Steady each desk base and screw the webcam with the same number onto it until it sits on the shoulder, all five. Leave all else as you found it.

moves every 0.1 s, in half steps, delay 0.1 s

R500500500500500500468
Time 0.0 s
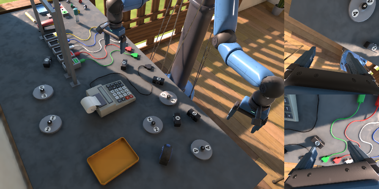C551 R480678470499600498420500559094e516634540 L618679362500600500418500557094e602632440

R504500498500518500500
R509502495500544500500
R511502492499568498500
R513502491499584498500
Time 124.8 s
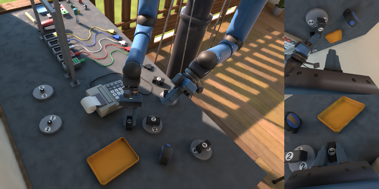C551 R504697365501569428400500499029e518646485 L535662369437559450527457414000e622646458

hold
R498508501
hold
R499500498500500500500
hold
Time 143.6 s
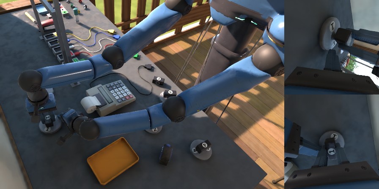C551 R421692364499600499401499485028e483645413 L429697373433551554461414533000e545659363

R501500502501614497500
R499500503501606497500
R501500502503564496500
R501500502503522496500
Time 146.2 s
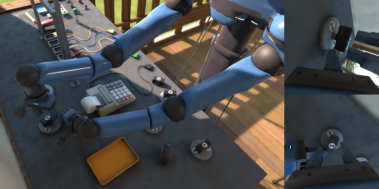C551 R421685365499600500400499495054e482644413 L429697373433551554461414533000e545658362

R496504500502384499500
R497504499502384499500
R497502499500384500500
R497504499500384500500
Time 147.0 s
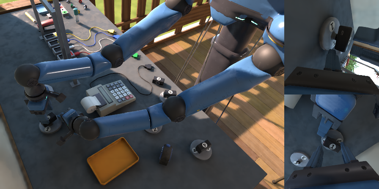C551 R421685365499600500527500404054e482643413 L429697373433551554461414533000e545659363

R496502500502384499500
R495504498502384499500
R496502497500382500500
R497502499500382500500
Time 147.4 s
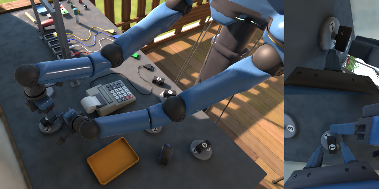C551 R421685365500600500596500473054e482643413 L429697373433551554461414533000e545659363

R497504499500384500500
R496504497502384499500
R496502497502384499500
R496502497500384500500
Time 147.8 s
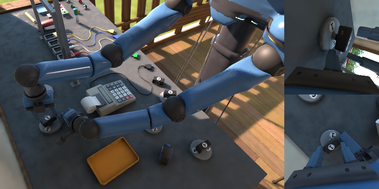C551 R421685365500600500587500549054e482642413 L429697373433551554461414533000e545659363

R497502499500384500500
R497504499500384500500
R499504498500384500500
R499506498500384500500
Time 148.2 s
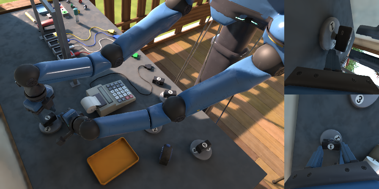C551 R421685365500600500505500600054e482643413 L429697373433551554461414533000e545659363

R497508499500384500500
R497522499500416500500
R497540499500464500460
R497538499502492499460
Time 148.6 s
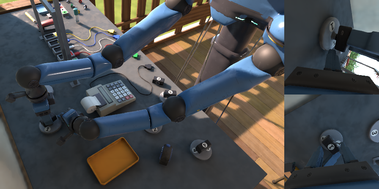C551 R421690365500600500457500590054e483645413 L429697373433551554461414533000e545659363

R495518498500500500460
R496504497500500500460
R497504499500500500462
hold
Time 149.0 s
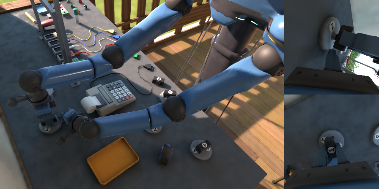C551 R421692364500600500456500590029e483645413 L429697373433551554461414533000e545658363

hold
hold
R498502501500550500500
R500502500500600500500
R500502500499616498500
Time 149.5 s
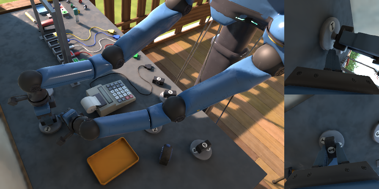C551 R421692364499600500481500598028e483646413 L429697373433551554461414533000e545659363

R500502500501618497500
R497502499501618497500
R497502499501618497500
R498502501501618497500
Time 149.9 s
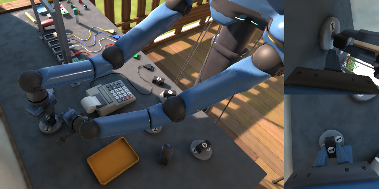C551 R421692364499600500565501576028e483644413 L429697373433551554461414533000e545659363

R498502501501618497500
R496502502501618497500
R497502504501618497500
R497502504501618497500
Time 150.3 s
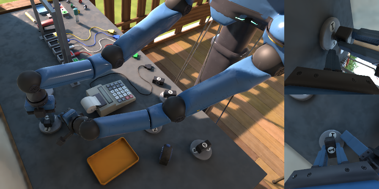C551 R420692363499600499600501496028e482644413 L429697373433551554461414533000e545659363

R497502504501618497500
R497502504501618497500
R498502505502618499500
R500502504502618499500
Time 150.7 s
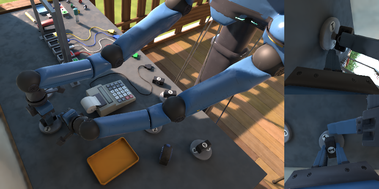C551 R420692364499600499559500419028e482644413 L429697373433551554461414533000e545659363

R500502504501618497500
R500502504501616497500
R500502504502616499500
R503502505502618499500
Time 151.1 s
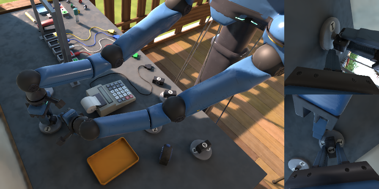C551 R420692364499600499474499404028e482644413 L429697373433551554461414533000e545659363

R502502504501618497500
R502502504501618497500
R504502503502618499500
R504502503502618499500
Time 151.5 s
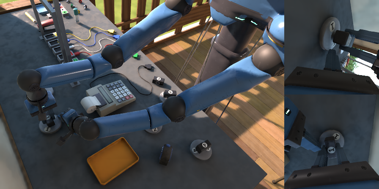C551 R420692365499600499404499472028e483645414 L429697373433551554461414533000e545659363

R503502501501618497500
R503502501501618497500
R503502501502608499500
R501502502502568499500
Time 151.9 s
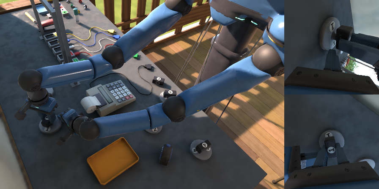C551 R421692365499600499417500555028e483646414 L429697373433551554461414533000e545659363

R501502502
hold
hold
R497502499500500500500
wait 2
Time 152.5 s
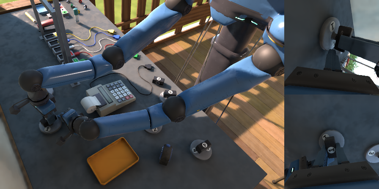C551 R421692365499600499423500563028e483646414 L429697373433551554461414533000e545658362

hold
hold
hold
hold
hold
R497502499500500500526
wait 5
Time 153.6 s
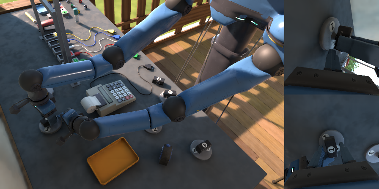C551 R421692365499600499423500563054e483646414 L429697373433551554461414533000e545658362

R497498499502490499500 L501524502
R497476499502446499500
R496460497502404499500 L501526502
R495474498502388499500
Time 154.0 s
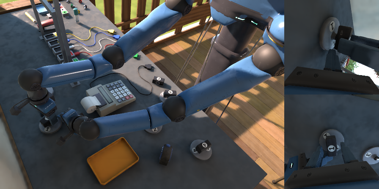C551 R421687365499600500404499529054e483644413 L429697373433551554461414533000e545658362

R496496500502384499500
R496504500501384497500
R495504498499384498500
R495504498500382500500
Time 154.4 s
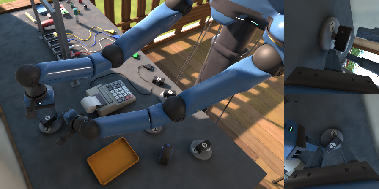C551 R421685365500600500412500453054e482643413 L429697373433551554461414533000e545658362

R496504500500384500500
R496504497502384499500
R495504498502384499500
R495504498500384500500
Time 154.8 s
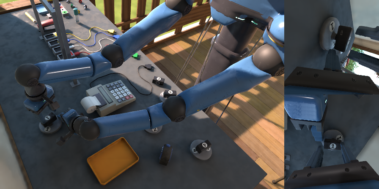C551 R421686365500600500494500400054e482643413 L429697373433551554461414533000e545658362

R496504500500384500500
R497504499502384499500
R496504497502384499500
R495502496500384500500
